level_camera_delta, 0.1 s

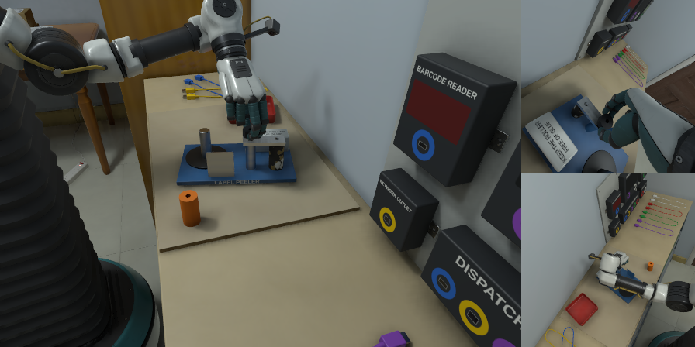R -18 326 606, -1 100 0, 41 0 -91, 25, tips 16 27 124, 24 67 125, 6 67 125, -10 40 65, -21 39 59. Base. Camera 443, 0 59 81, 100 -1 0

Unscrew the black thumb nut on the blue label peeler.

R499500499500441500484t500515496i499494499m500492497r500500498l500500498 B500500500
